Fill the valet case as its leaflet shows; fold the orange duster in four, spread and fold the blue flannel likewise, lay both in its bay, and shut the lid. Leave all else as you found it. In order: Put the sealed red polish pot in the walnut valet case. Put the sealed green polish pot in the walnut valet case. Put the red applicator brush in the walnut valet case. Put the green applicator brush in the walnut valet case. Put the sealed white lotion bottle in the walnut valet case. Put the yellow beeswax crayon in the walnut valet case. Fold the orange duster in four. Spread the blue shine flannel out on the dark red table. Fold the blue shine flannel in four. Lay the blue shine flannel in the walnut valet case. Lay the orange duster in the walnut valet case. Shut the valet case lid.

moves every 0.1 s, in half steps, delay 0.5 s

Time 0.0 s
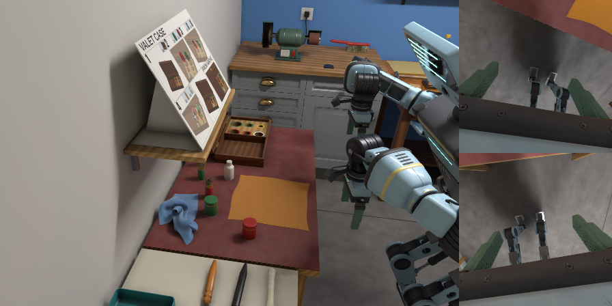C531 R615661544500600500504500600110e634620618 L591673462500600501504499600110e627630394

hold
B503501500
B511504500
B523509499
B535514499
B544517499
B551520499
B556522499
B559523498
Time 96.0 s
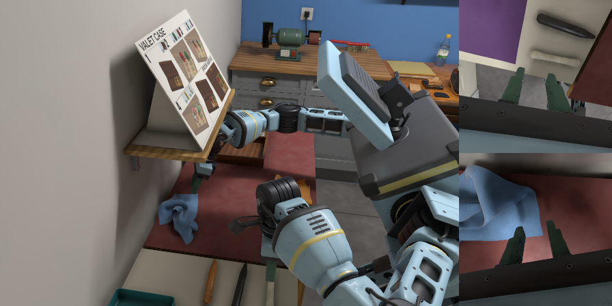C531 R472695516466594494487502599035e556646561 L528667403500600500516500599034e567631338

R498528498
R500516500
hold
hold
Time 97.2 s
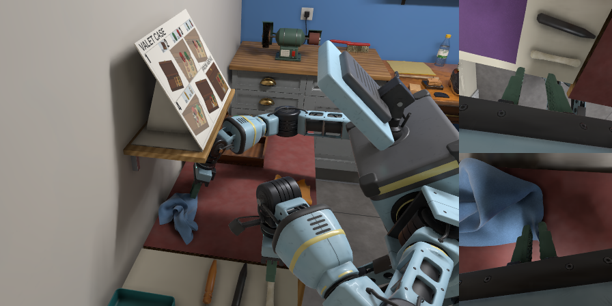C531 R472701514466594493487502599003e556649559 L529667402500600500516500599034e567631338

R502508502
hold
R502508500
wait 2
R510502500503500512500 L499500515507508505516
R524492497505500522500 L501500533515518511500
R553478489507500521500 L502500547522528516500
R580466481507500513500 L502498557527534519500
R595462477507502503500 L503498561529536520500
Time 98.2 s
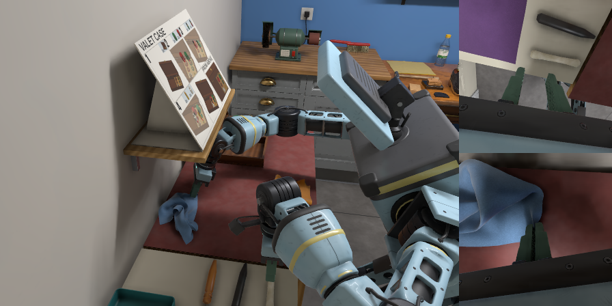C531 R472701514466594494487502599003e556649560 L528667403500600500516500599034e567631338

R601460476505504497500 L503498563529536520500
R601462476505504493500 L503498563529536520500
R601462476506502490500 L505498562531536520500
R599456477506504489500 L505496562531536522500
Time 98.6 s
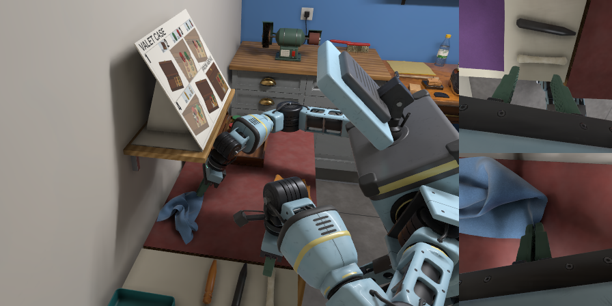C531 R482696512453588498487496599003e560647570 L529667412491598516535489593050e569633337

R593446476506504489500 L505496562531536522500e507510494
R578432475503504485500 L507496562529536520500e502508498
R566418476500504482500 L507496562529536520500
R550408477497504478500 L509496561531536520500
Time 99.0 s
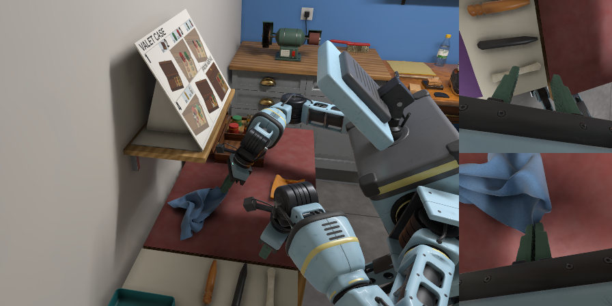C531 R501689508455589502489493599003e563643575 L529667424484592537558479579050e570635336

R538398477497504476500e496436474 L512494563531538520500
R529394482497504476500e504416471 L511494561529538520500
R521390485496504480500e515404472 L511494561531536520500
R514392489497506484500e519414475 L511494559531536520500
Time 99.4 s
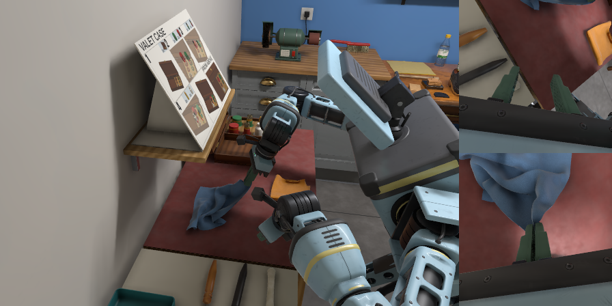C531 R520677503463593505492491599003e563635574 L531666437483578560580475555050e571637335

R510392492497506488500e516430472 L511494559529536522500
R505390495498506490500e514442470 L513496561529536522500
R502396500498504492500e512450469 L515502558529536520500
R498416500499504496500 L511516551521526514500
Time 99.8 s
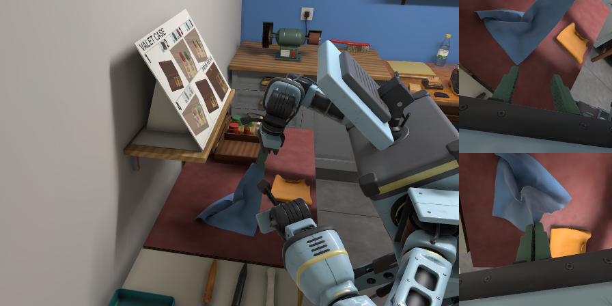C531 R528652498481598503494496600003e564616568 L533664453494558581596481521050e567643338

R498438500500502498500 L507526541514516509500
R500466500 L505520523
hold
hold
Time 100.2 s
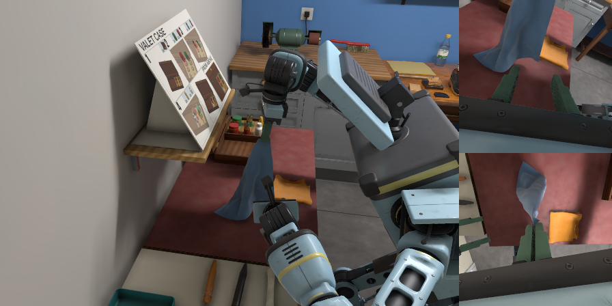C531 R530629497489599502497498600003e567603561 L536664465510539591600495492050e560651344

R500500500500502500500 L500500500
hold
hold
hold
